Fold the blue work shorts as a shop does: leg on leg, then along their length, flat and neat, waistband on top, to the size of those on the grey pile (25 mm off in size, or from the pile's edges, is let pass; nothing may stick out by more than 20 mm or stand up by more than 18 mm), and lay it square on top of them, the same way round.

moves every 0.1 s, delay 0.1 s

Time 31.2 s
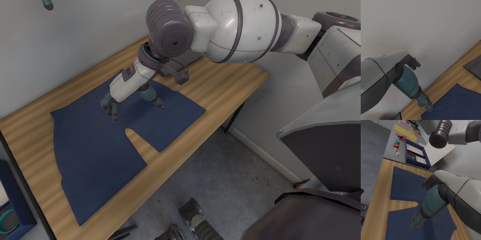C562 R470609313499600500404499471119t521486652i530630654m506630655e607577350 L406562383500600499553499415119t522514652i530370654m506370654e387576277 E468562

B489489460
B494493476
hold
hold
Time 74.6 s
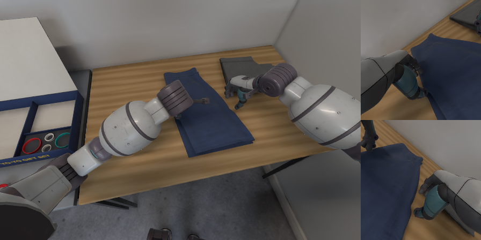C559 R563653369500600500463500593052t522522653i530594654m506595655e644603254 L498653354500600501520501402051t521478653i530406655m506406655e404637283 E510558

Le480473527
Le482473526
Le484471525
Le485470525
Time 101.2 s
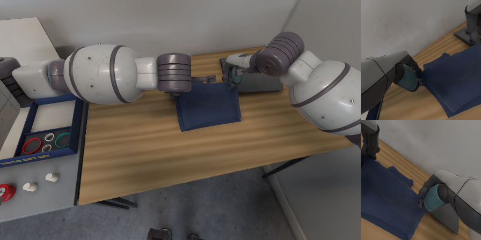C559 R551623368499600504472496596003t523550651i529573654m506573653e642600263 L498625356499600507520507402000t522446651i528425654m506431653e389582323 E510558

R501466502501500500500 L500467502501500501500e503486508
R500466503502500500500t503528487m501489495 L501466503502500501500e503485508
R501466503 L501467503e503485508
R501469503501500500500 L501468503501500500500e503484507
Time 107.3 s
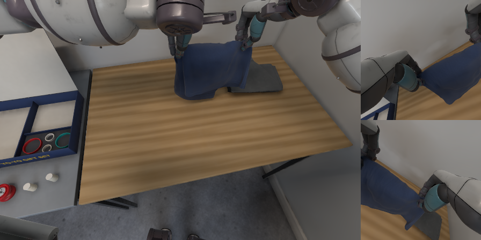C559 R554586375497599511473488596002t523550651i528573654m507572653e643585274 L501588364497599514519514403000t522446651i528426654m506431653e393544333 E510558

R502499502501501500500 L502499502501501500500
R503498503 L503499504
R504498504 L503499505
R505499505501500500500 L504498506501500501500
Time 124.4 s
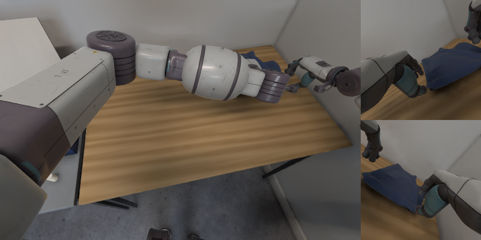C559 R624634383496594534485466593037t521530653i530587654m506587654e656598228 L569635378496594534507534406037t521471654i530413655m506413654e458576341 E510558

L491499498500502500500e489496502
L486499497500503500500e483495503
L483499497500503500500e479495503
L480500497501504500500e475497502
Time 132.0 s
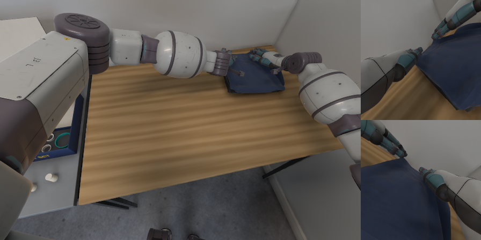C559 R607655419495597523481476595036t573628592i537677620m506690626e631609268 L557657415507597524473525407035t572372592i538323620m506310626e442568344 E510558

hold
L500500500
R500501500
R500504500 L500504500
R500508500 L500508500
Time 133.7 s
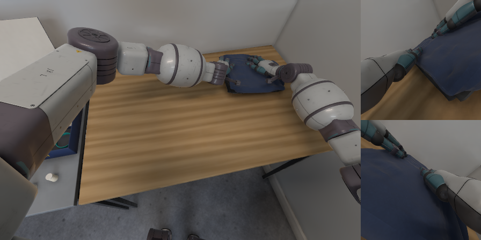C559 R607667420495597525481475595036t573628592i537678619m506691624e627613268 L557669415507597524473525407036t572372592i538322619m506310626e445576342 E510558

hold
Ri500498502 L500502500
Rm500497504
Li499501501
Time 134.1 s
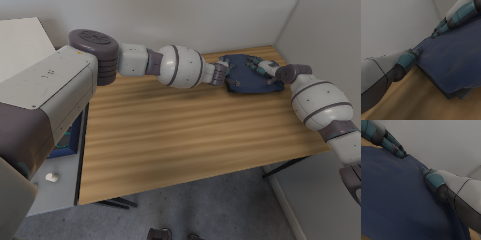C559 R607668420495597525481474595036t573628592i538678619m507691624e627614268 L557670415507597524472525407036t572372592i538322619m506310626e446576342 E510558

Rm499497504 Lm500501500
Rm499497503
Rm499497503 Li499501502
hold
Ri499499502 Lm500500501
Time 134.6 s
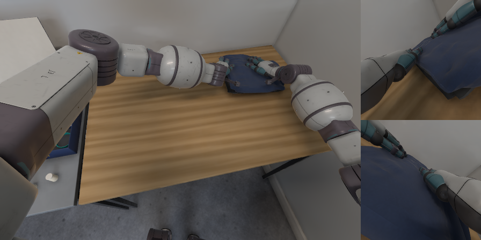C559 R607668420495597525481474595035t573628592i538677619m506689626e627614268 L557670415507597524472525407035t572372592i538322619m506311625e446576342 E510558

hold
Li500502501
Ri500498502
L500502501
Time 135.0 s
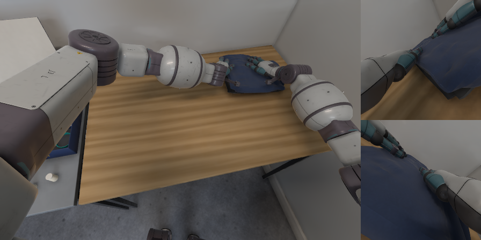C559 R607668420495597525481474595035t573628592i537677620m506689626e627614268 L557670415507597524472525407035t572372592i537323620m506310626e446576342 E510558

hold
Ri500499501 L500503500
L500503500
L500503500i500500501
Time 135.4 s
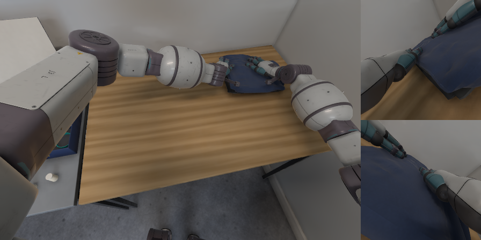C559 R607668420495597525481474595035t573628592i538677620m506689626e627614268 L557671415507597524473525407035t572372592i538323619m506310626e446577341 E510558

Ri500499501
hold
Rm500498502
Ri500499500
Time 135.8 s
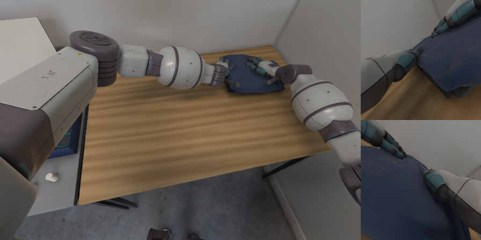C559 R607668420495597525481474595035t573628592i538677620m506689626e627614268 L557671415507597524473525407036t572372592i538322619m506310626e446577341 E510558

Li499502502
hold
hold
Rm499499502
Rt499501500i499499502
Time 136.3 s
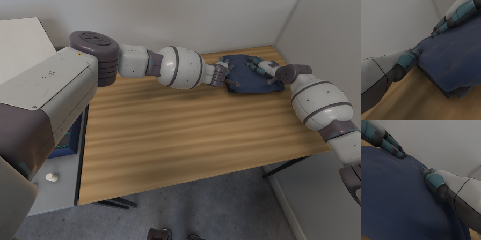C559 R607668420495597525481475595035t573628592i538677619m506689626e627614268 L557671415507597524473525407035t572372592i538323620m506310626e446577341 E510558

Lm500501500
Ri499499502
Rt500500501m500498502 Li500501501
Rt501499500
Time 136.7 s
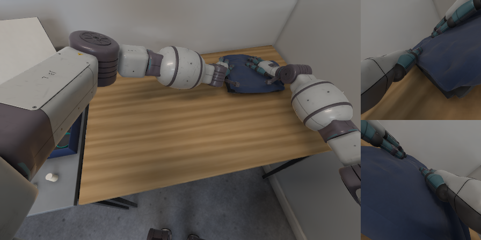C559 R607668420495597525481475595035t573628592i537677619m506690626e627614268 L557671415507597524473525407035t572372592i538323620m506311625e446577341 E510558

Rt501499500i500499501
Rt499501500 Li499500500
Rm500498502 Lm500499500
Rt497501500i500500501
Rt497501500 Lm500500501
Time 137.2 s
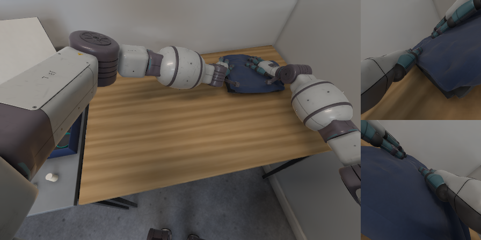C559 R607668420495597525481475595035t573628592i537677619m506690626e627614268 L557671415507597524473525407036t572372592i537323619m506310625e446577341 E510558

hold
Ri500499500 Li500501501
Ri500501499
Ri500500499
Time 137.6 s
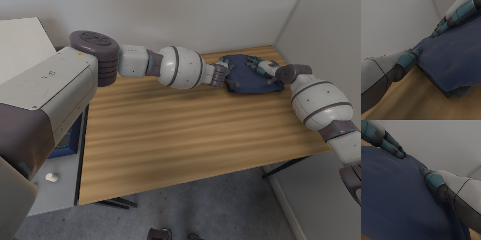C559 R607668420495597525481475595035t571629592i538677619m506690626e627614268 L557671415507597524473525407036t572372592i537323619m506310626e446577341 E510558

R500501500i500499501 L500499500
R500498500t500500501i500497503 L500497500m500501500
R500494500t501500500i500499501 L500493501
R500491500i500499500m500498501 L500490501i500501501
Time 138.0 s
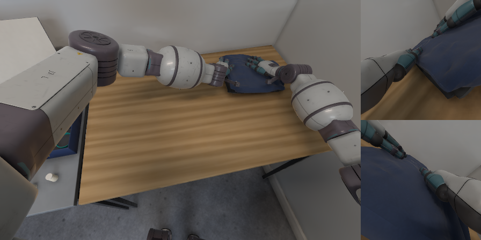C559 R607667419495597525481475595033t572628592i537675623m506689626e627613268 L557670415507597524473525407035t572372592i537323619m506311626e445576342 E510558

R500486500t502499500i500499499 L500485501i500500501e498487504
R500483500i500500498m500500499 L500482500i500499500m500499500
R500484500t501500500i501506492m500502499 L500483500500501500500
R501488499t498501500i501506492 L499488498500502500500
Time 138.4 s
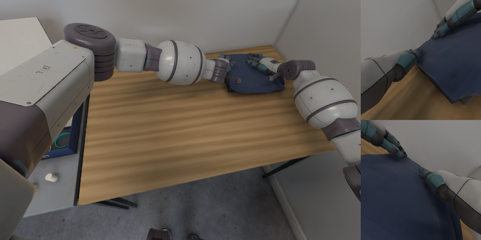C559 R607662419495597524481476595032t574627592i537671627m506688627e629611268 L557664415507597524472525407036t572372592i537322619m506310625e444572343 E510558

R501489499t498501500m500501499 L497490499501502500500i500498498
R501488498500501500500t501500500i500504495 L496489498502503499500
R502487496t501500500i500499500 L493488496502503499500
R503486494i500503495 L490488495501503499500
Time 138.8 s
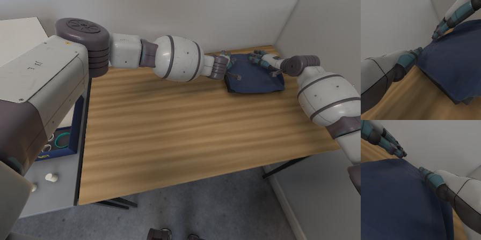C559 R607657419495597524481476595034t574628592i537674624m506689626e630611267 L556659415508596525470526408036t572372592i537322619m506310626e441570343 E510558

R504485493501500500500 L488488494501503499500e481490500
R505485491 L486489493502504499500e479490500
R506485490t498500500 L483490491502504499500
R507485488t498501500i500499500 L480491489502504499500
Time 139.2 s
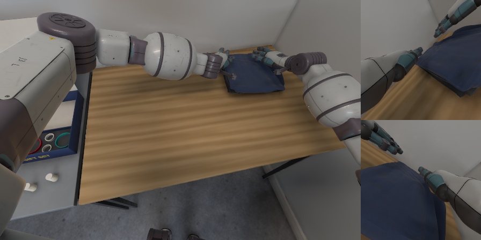C559 R609651415495597525482475595034t575627592i537674624m506689625e635609263 L551654412511595528465530411036t572372592i537322619m506310626e430566343 E510558

R507484486500501500500t498501500i500503495 L477490489502504499500
R507485485 L475491488502504499500
R509486483t499500500i501506493 L473493487501504499500e467493493
R509486483501500501500t501499500 L472494485501504499500e466492492
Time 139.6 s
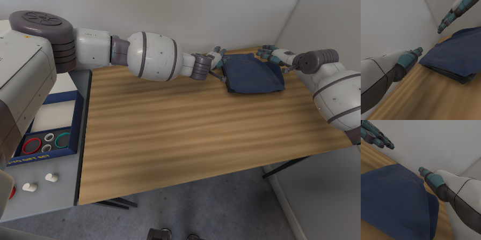C559 R612644409496597525483475595033t573628592i537673625m506689625e640607257 L541650407514594530461533414036t572372592i537322619m506310626e416565340 E510558

R510487482t500500501i500499500 L471494486502504499500e465494490
R509489481i500499500 L470496485502504499500e465496488
R510489482t499501500 L470497486501504499500
R509490482500501500500i501506493 L470498486501504499500
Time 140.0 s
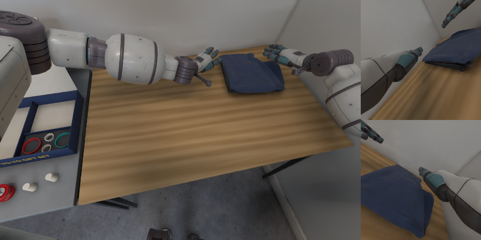C559 R616639402495596526483473595032t573627592i537671627m506689625e645604250 L529648401518593532456537418036t572372592i537322619m506310626e402563335 E510558

R509494482i501507492e513492482 L471500486502504499500
R508494483t500500499 L473500487502504499500
R508494484500500500500t501500500 L474500488501503499500
R507496485t499500500i500500499 L476501489501503499500e476498486
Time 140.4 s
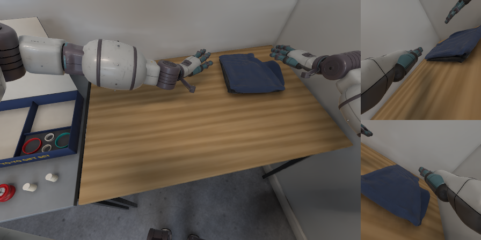C559 R620636395495596527484473595034t573628591i537675622m506689625e650601242 L518647396521592534452540421036t572372592i537322619m506310626e389564328 E510558

R506497487 L478502490501503499500
R505498488 L480502492501503500500
R504500489500500500500i500504494 L482502493501503500500
R504499491 L486502494501502499500
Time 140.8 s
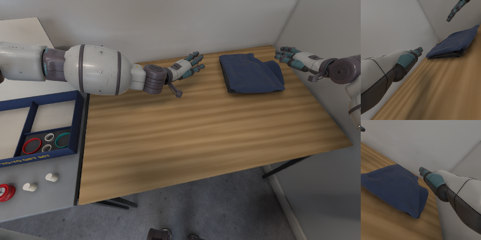C559 R622635389495596527484473595032t572628591i537672626m506689625e653600237 L509647392523591535450541424036t572372592i537322619m506310626e380563323 E510558

L491502496
R501500498
hold
Ri500499500
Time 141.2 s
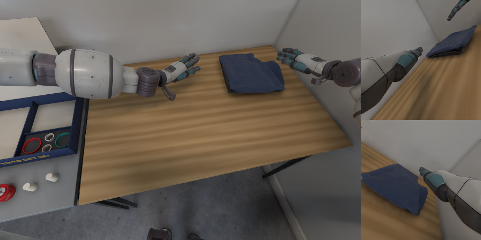C559 R623635387496596527484473595033t572628591i537674624m506689625e654599236 L506648391524591535449543425036t572372592i537322619m506310626e378564321 E510558

Ri501504495 L501500501
R499501502 L506500501500499501500
R499503504 L511500502499498501500
R499505506 L517500504499497500500e517499512
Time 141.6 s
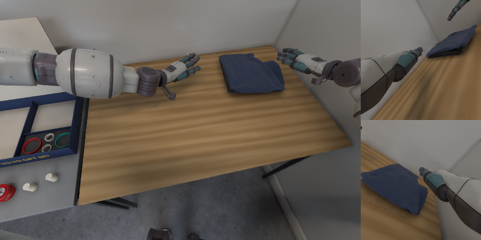C559 R623635388496596527484473595033t572628591i537674624m506689625e653599237 L508648391523591535449542425036t572372592i537322619m506310626e380564323 E510558

R499506506501499501500i500499500 L520501505499496500500
R497506507 L523502504499495501500
R496507507 L525504503498495501500
R496508509501499500500i501506493 L528503503499495501500e530505516
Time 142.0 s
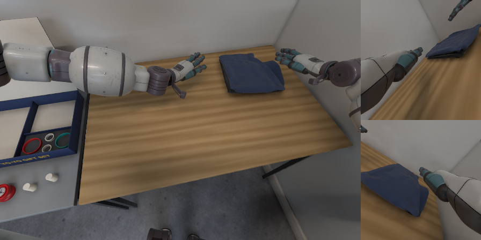C559 R622638390494596528483472594032t572628591i537671627m506689625e651601239 L516649393521592534454540421036t572372592i537322619m506310626e389566328 E510558

R497510509 L530504504499495501500e533505516
R496512510 L533504504499494501500e535507516
R496512510501499500500i500499500 L534506503499494501500e537509515
R496514510i499500500 L534507503499494501500e538510513
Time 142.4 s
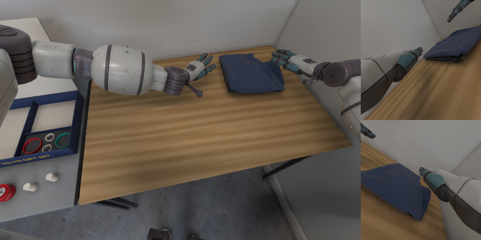C559 R620641394494596528482471594034t572628591i538675623m506689625e649603241 L526650394518592534459538417036t572372592i537322619m506310626e399567333 E510558

R495513510501499500500i500499500 L535506503499494501500e539509512
R495514510i500505493 L534506503498494501500e539509510
R496515509500499500500 L533508502498494501500e538510508
R496513509501499500500 L531506503499495501500e536509506
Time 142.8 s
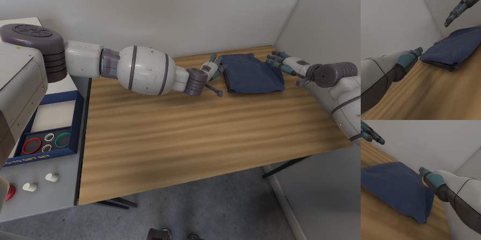C559 R618647398494596529481471594032t572628591i537672626m506689625e646606245 L540653395514594533466535413036t572372592i537322619m506310626e415571338 E510558

R496513508501499500500 L529508502499495501500e535509505
R497513507501499500500i500499500 L525508502499495501500e532509504
R497510506i501503495 L523506502499495500500e529508503
R498510505500499500500 L519506503499495500500e526507501
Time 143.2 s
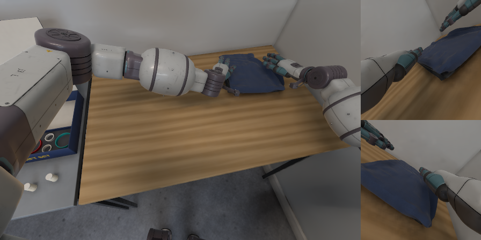C559 R617653402493595529479470593032t572628591i537672626m506689625e643609248 L553656396510595531473532409036t572372592i537322619m506310626e432576341 E510558

R498508504 L517505503500496501500e523506500
R499507503501499500500 L513505502500496501500e520505500
R499509502 L510507501499497500500
R500512501i500499500 L506511501499498500500
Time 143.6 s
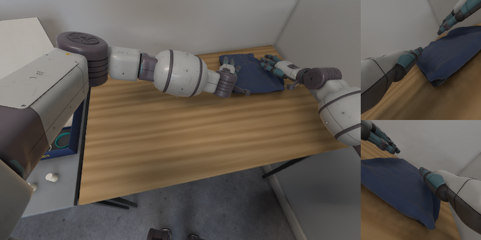C559 R616656403493595530478469593033t572628591i537674624m506689625e641610250 L559659397507595530478531407036t572372592i537322619m506310626e441578341 E510558

R500516501i500504495 L502516502
R499522499 L501522500
R498522500 L502524500e508512496
R499519500 L503521500e508509497
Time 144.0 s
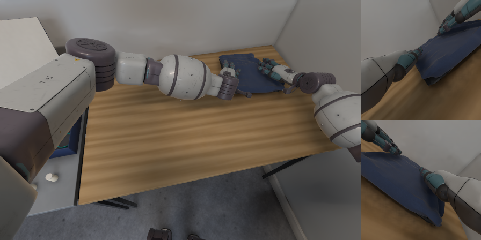C559 R616663404493595530478469593033t572628591i537674624m506689625e639612250 L561666398506595530479530407036t572372592i537322619m506310626e444583339 E510558

R499515500i500499500 L503514501501500500500
R499510499i500500499 L502510500
R499507499 L501507500i501499498
R500505499i501505493m500500501 L500504500i501499498
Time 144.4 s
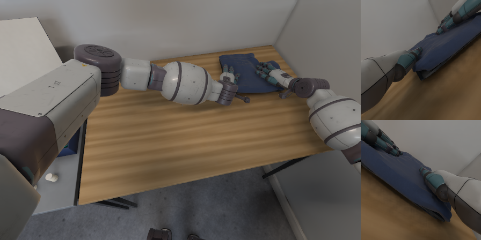C559 R615668404492595531478468592033t572628591i537674624m506690625e638614250 L562672398507595531480531407036t572372592i537321618m506310626e446585338 E510558

Ri501501497
Ri502505491 Li501498497m500501500
Ri501502495 Li501498496
Ri502503492 Li501498496
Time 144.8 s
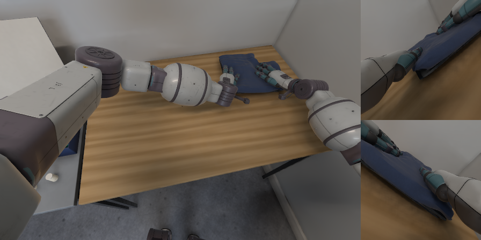C559 R615669404492595531478468592036t572628591i537678619m506690625e638614250 L562672398507595531480532407035t572372592i537322619m506310626e446586338 E510558

Ri501502495 Li501498495
R500501501i501499499m500498502 Li501497493
Ri500498504 Li501496492m500500501
Ri499498505 Li501497492
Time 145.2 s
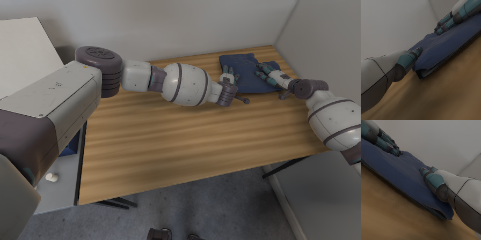C559 R615669404493595531478468592036t572628591i539678614m506690625e638614250 L561672398507595531480532407037t572372592i538320616m506310625e446586338 E510558

Ri499498505 Li501500497
Ri499497505 Li500501502
Ri499499502 Li499503506m500501501
Li499503506
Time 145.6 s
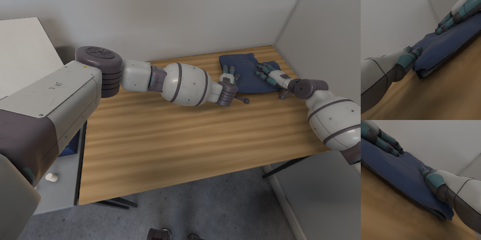C559 R615669404492595531478468592035t572628591i538677620m506690626e638614250 L561672398507595531480531407037t572372592i539319612m506310626e446586338 E510558

Rm501499502 Li499503505
Ri500500501 Li499503505
Rm501498502 Li499503505
hold
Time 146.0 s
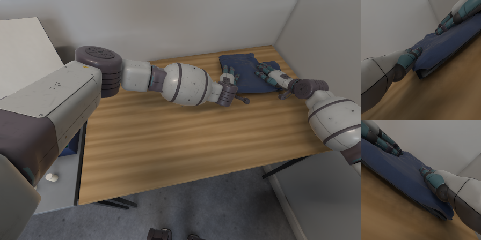C559 R615669404492595531478468592036t572628591i537678619m506690626e638614250 L562672398507595531480531407036t572372592i538321617m506311626e446585338 E510558

hold
Ri501500500m500499501
R500499500i500499501 L500499500i500502502
R500495500m500499501 L500494500t500500499
R500487500i500500499 L500486501
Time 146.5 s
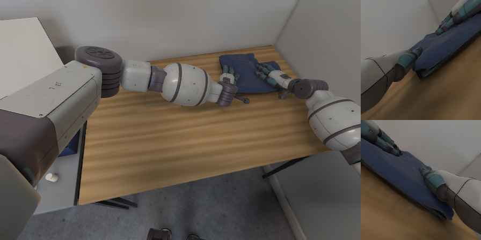C559 R615669404493595531478468592035t572628591i538678619m507689626e638614250 L562672398507595531480532407035t572372592i538323620m506311626e446585338 E510558

R500477501i500499500 L500476501e496485506
R502473497i500500499m500501499 L500473496t501500500i500499500m500500499e495483506
R505477490 L501477487i500499498e494487504
R509486481 L500488477t500500501e495496501
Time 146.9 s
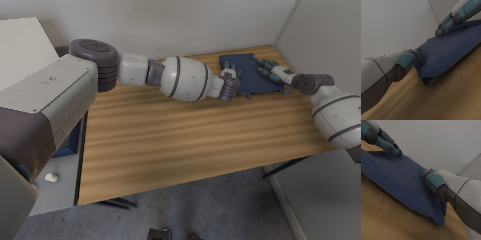C559 R616660403493595530478469592034t572628591i537677620m507689626e641611248 L561662397507595531480531407034t573372591i538323621m506311626e443580340 E510558

R512494474 L501495470i500499499m500499500e496501500
R513502475 L501502471e498505498
R510509481 L501509477e501508497
R505515489 L501516487e503510496
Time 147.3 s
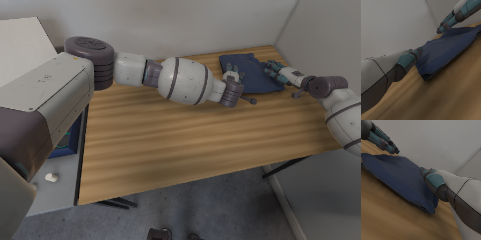C559 R620658394493595530478469593035t572628591i537677619m507689626e646609241 L562660387507595531479531407036t573372592i538322619m506310625e442580340 E510558

R501523495 L502524495e506513496
R499523499 L503524500e507512496
R498518500 L503519501
R499511500 L502512500
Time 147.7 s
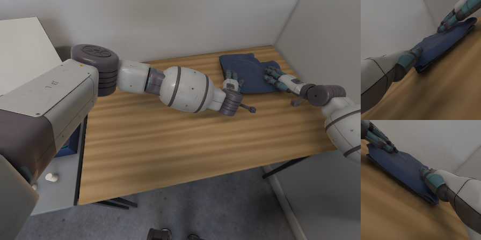C559 R621666391493595530478469593035t572628591i537677619m507690626e645611238 L563669383506595530479531407036t573372592i538322619m506310626e444586338 E510558

R499508499 L501508500
R499506499 Li500501500
Ri500500501 L501503500m500501500
R500503501m499499502 Li500502501
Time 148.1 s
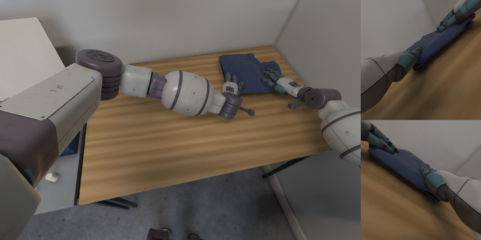C559 R621669391492595531478468592036t572628591i537678618m507691624e645612238 L563672384507595531480532407036t573372592i537322618m506310625e445588338 E510558

L500502500
Ri500498502m500498503 Li501502503
R500501500m500498501 Li501502503
R500499500m500499500 L500499500t499500500m501501501
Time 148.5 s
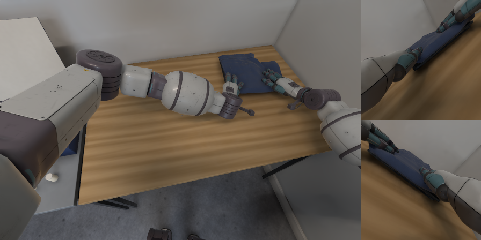C559 R621669391492595531478468592036t572628591i537678619m506691625e645612238 L563672384507595531480532407036t573372592i537322618m506310625e445588337 E510558

R500494500m500499500 L500494500
R500486501m500498502 L500485500i500502503e498490504
R500476501i501499501 L500475500m500500501e497484506
R502473497i501500500m500499501 L500472497i500501501e496484506
